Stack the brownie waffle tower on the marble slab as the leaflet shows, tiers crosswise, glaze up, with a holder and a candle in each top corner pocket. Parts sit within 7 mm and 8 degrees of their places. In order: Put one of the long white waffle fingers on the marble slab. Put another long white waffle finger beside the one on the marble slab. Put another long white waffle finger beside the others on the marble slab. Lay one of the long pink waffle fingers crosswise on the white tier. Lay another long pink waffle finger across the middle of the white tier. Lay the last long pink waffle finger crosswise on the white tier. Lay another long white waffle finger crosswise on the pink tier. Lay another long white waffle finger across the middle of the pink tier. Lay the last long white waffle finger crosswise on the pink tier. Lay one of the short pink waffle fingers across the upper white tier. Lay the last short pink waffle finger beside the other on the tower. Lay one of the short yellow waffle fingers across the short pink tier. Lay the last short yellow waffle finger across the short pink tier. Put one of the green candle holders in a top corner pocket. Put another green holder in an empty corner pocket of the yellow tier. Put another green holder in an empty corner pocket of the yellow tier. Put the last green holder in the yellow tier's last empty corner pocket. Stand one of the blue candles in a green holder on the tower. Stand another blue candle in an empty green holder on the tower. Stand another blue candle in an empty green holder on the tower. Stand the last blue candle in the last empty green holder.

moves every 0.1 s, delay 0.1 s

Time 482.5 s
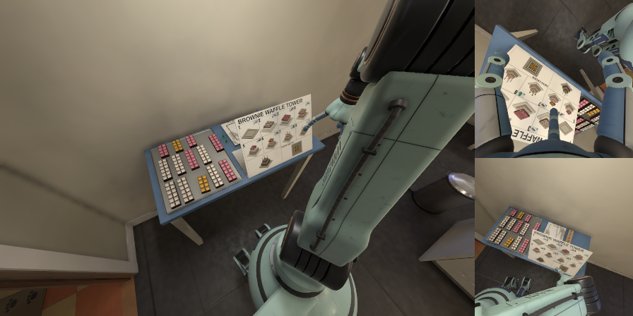C553 R589608362500600501420500440142t500418647i571541647m429541647e547509295

hold
B504498497
B515492490
B529485480
B540479473
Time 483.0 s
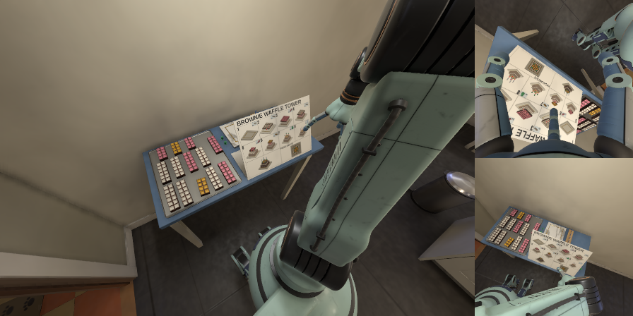C553 R589608363500600501420501440142t500418647i571541647m429541647e547509294

B546475468
B548474467
B544476469
B536480475
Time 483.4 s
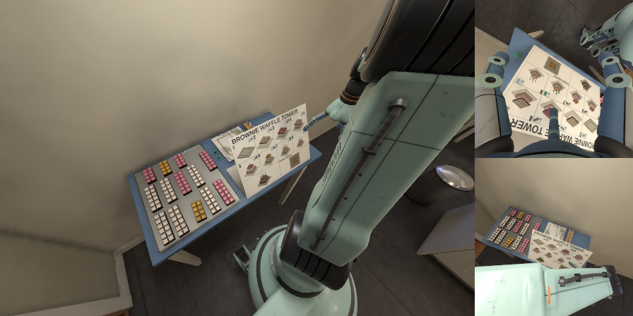C553 R589608362500600501420500440142t500418647i571541647m429541647e548509292

B523487484
B509495493
hold
hold
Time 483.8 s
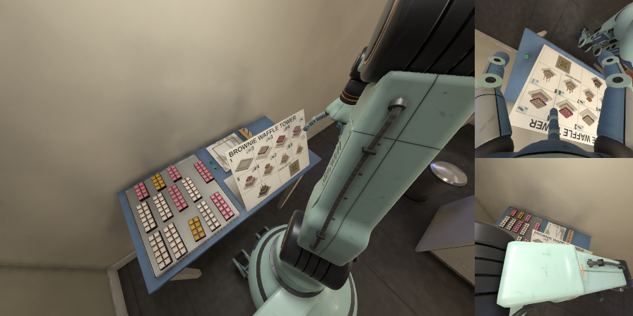C553 R589608362500600500420500440142t500418647i571541647m429541647e547509294

hold
hold
hold
hold
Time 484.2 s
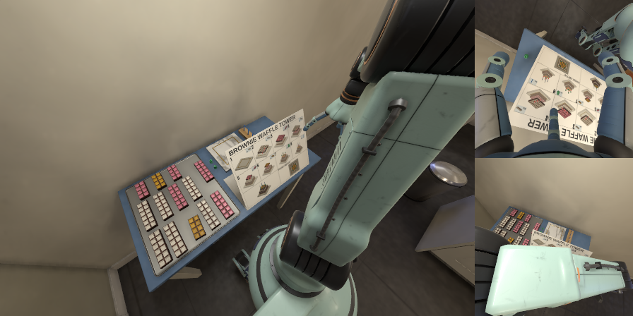C553 R589608362500600500420500440142t500418647i571541647m429541647e547509294

hold
hold
hold
Rt500495498i504503498m496503498
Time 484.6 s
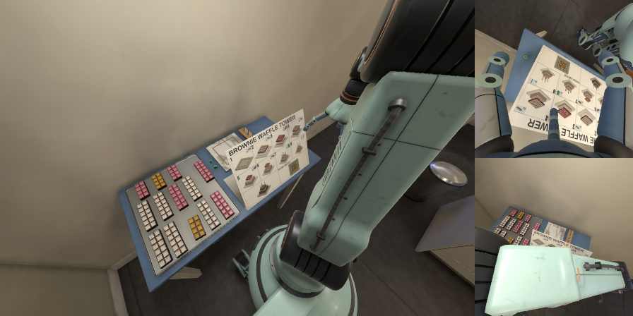C553 R589608362500600501420500440142t500418647i571541647m429541647e547509294

Rt500486492i513507493m487507493
Rt500478485i520511486m480511486
Rt500478483i520511484m480511484
Ri514508488m486508488
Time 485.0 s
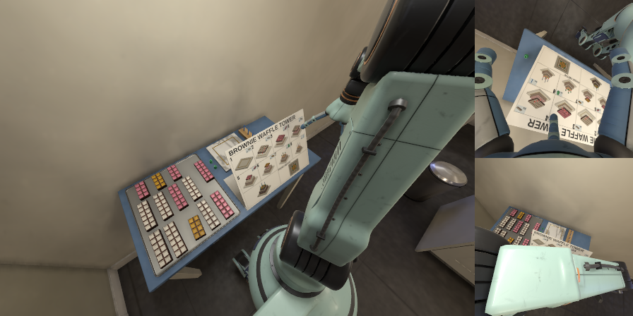C553 R589608362500600501420500440142t500401636i585549638m415549638e547509295

Rt500494494
hold
hold
R495488499500502500500t500506505i494497504m506497504
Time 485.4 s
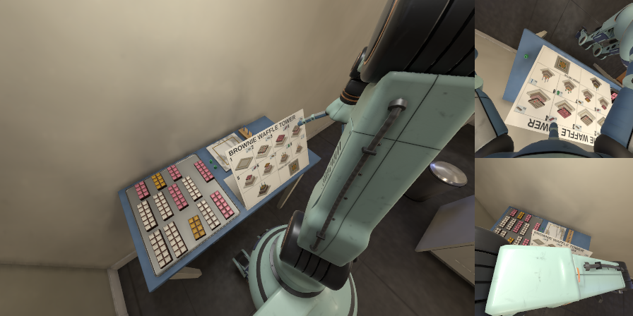C553 R589608362500600501420500440142t500391627i596555629m404555629e547509295

R487478497499505501500t500512510i488494508m512494508
R468479492499507501500
R451487488499508501500t500513510i491495507m509495507
R441493484499510501500t500511507
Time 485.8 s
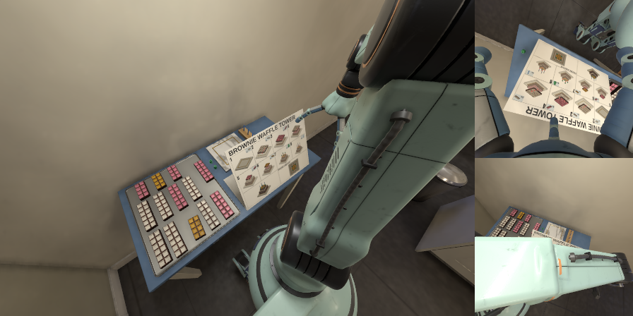C553 R579601360499600500415499447142t500402636i585549636m415549636e543507289

R441498483499510502500t500505503i495497504m505497504
R441500482498510502500t500503502i494496504m506496504
R441500481498510502500t500501500i494496503m506496503
R441500480498510503500t500510504i484491507m516491507
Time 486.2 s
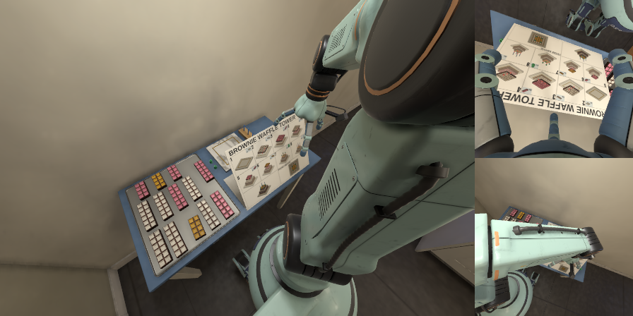C553 R553600352498600498408498460142t500410642i578545641m422545641e536505276

R441500479498510503500t500502500i496498502m504498502
R441501479498510502500t500513505i483490507m517490507
R441501479498510502500t500496499i507504498m493504498
R441500479498510503500m492504497
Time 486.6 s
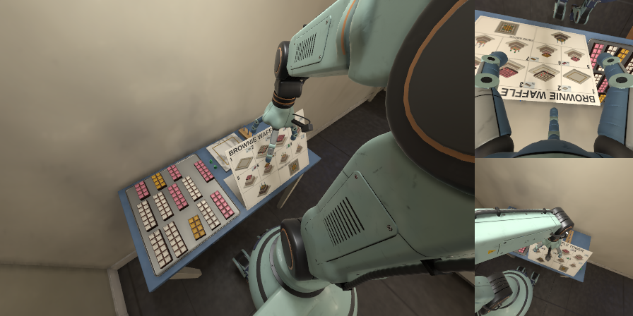C553 R527600343496600496403496475139t500420646i566538647m434538647e536504265

R441500480498510503500t500492497i511506495
R440502481498510502500
R440505483498509502500
R440508485498509503500
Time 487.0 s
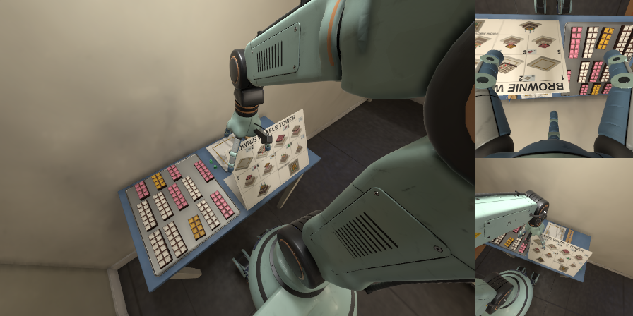C553 R501600334494600495401494490142t500412643i576544643m424544643e540504264

R440512486498510503500
R441516489498510502500
R441520492498510502500
R443526494497510503500
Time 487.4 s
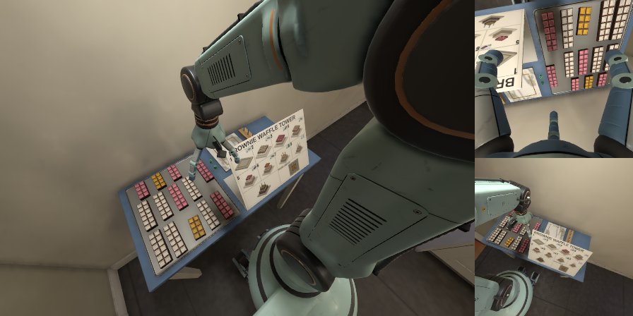C553 R475606328492599494400492504142t500412643i577544643m424544643e536505274

R446532495497510503500
R451538498498510502500
R455544500498510502500
R461550501498510502500
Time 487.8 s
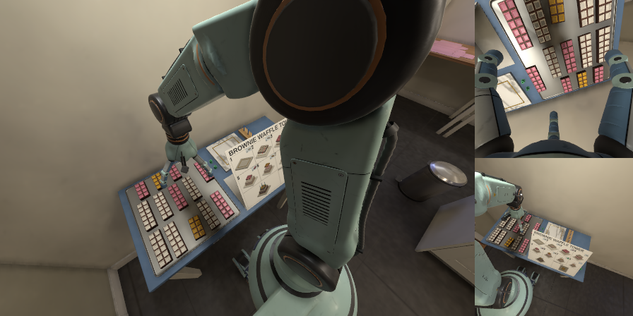C553 R453620326490599492402491520142t500412643i577544643m424544643e520509286

R469554501498510502500
R477558501498510502500
R484559501498509502500
R491549501498507501500
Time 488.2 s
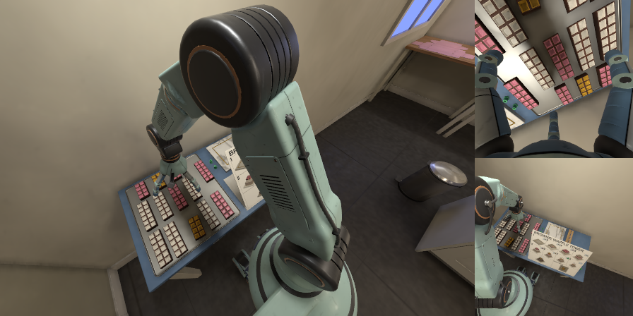C553 R440644326487599490407491534142t500412643i577544643m424544643e502520297

R497536501499506501500
R500519500
hold
hold
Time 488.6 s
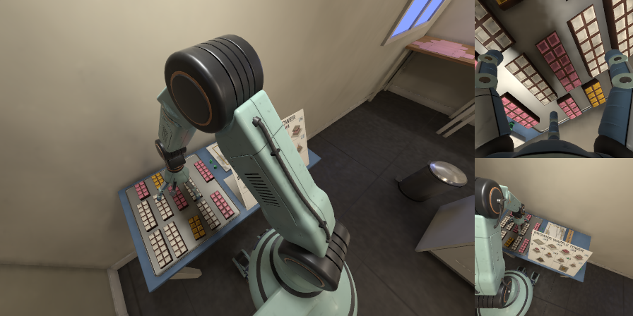C553 R439657326486598489409491541142t500412643i577544643m424544643e494528303

hold
R498511503500501500500
R497521505
R497521503
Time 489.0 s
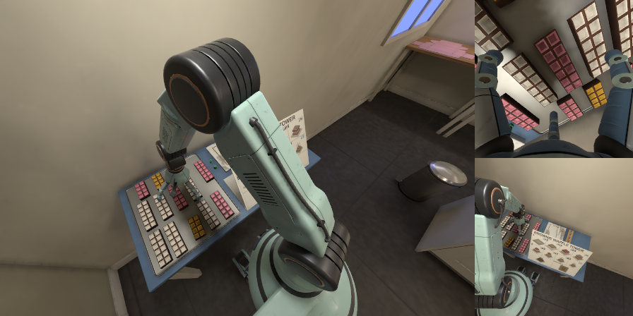C553 R438660327485598489409491542142t500412643i577544643m424544643e493529304

R499514501
R500509500
R501506500
R500503500
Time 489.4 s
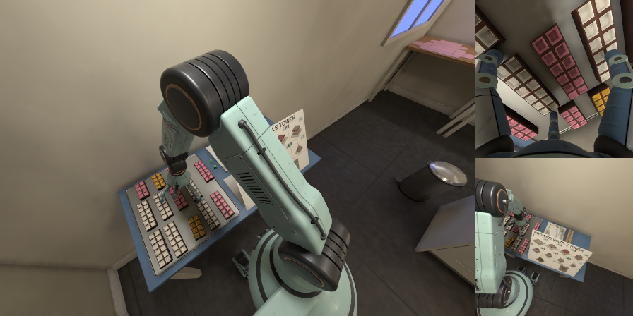C553 R438666328485598489409491542142t500412643i577544643m424544643e489533306

R500501500
hold
Rt500507504i495497503m505498503
Ri491495504
Rm505497503
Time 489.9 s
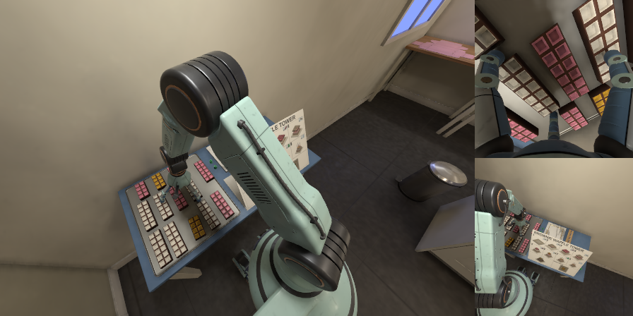C553 R438666328485598489410491542142t500415645i575543644m425543644e489534306

Rt500498499i498499502m500499500
Rt500499499i497498501m503498501
hold
Rt500502501i496498501m503498502
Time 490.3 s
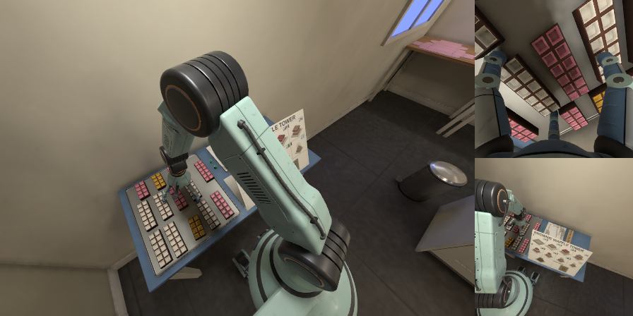C553 R438666328485598489410491542142t500415645i569539647m428542645e489534306

Rt500504502i497499500m503497502
Rt500505502i496498500
hold
Ri499499500m503497501
R500498500
R500488500500499500500
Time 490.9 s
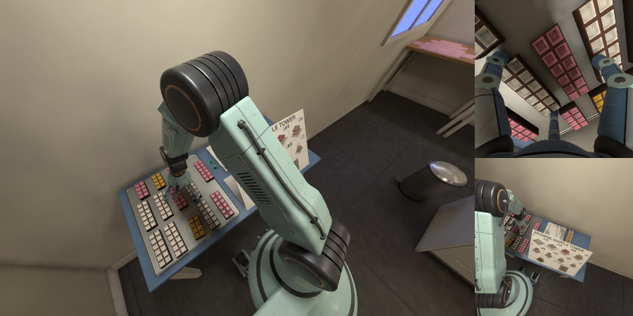C553 R438666328485598489410491542142t500417646i563536647m429542646e489534306

R503477504501495500500
R515477518502484500500
R527483534502474499500
R533491543502470498500
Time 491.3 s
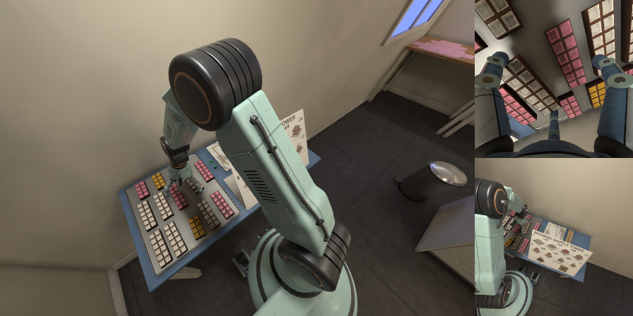C553 R442658333487599489404490525142t500418646i563536647m429541646e494529306

R535498546502469498500
R536501546501469498500
R537500546501469498500
R536500545501470498500
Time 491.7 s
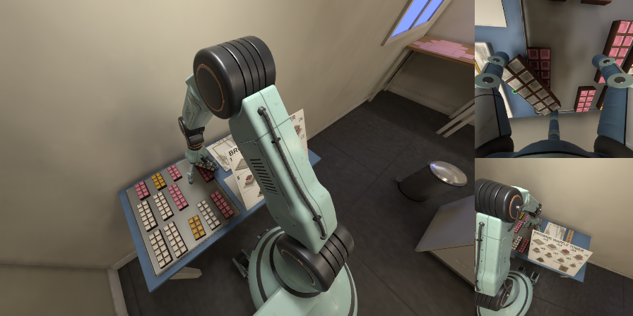C553 R458656353495599487403492478142t500418646i563536647m430541646e500531314

R536500546500470499500
R536501546499469499500
R536501545499469499500
R536500546499469499500
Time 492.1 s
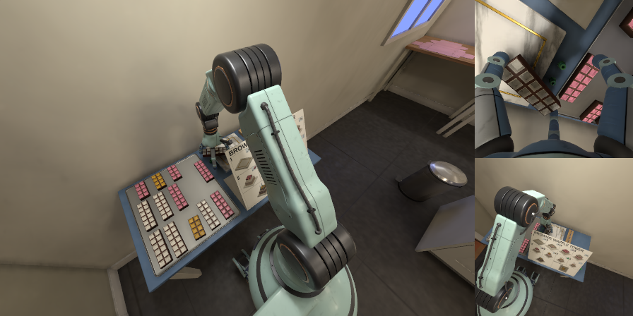C553 R475657373503599485423492436141t500418646i563536647m430541646e505537324

R535501544498470499500
R528504535498476499500
R518507523499483499500
R509505512500491499500
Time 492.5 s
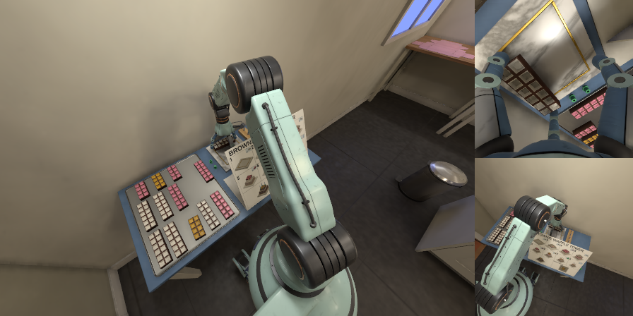C553 R488658390509598484454490412141t500418646i563536647m430541646e509545334

R502502503501497500500
Rt500503501i499500500m503497501
hold
R500501500
